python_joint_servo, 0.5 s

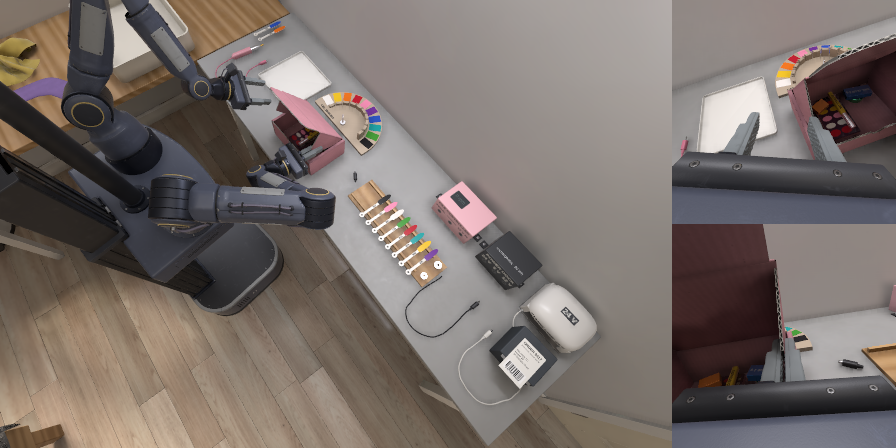R joints 45 83 28 123 -27 -99 128, 504 -216 110, 98 -18 -7, -18 -98 -6, 3. L joints -18 45 5 129 22 -49 131, 494 30 185, 80 -23 -55, -43 -87 -25, 58. Torso joints 570. Base. Camera 110 -699 1063, 24 24 -94, 71 -70 0
right.servo_j([0.777, 1.454, 0.484, 2.146, -0.466, -1.734, 2.231])
right.gripper.move(0.003)
left.servo_j([-0.306, 0.788, 0.082, 2.250, 0.392, -0.856, 2.294])
left.gripper.move(0.058)
torso.move(0.570)
base.move(0.000, 0.000, 0.000)

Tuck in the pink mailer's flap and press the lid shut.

right.servo_j([0.776, 1.455, 0.487, 2.146, -0.461, -1.735, 2.229])
right.gripper.move(0.004)
left.servo_j([-0.554, 0.595, -0.229, 2.064, 0.650, -0.210, 1.802])
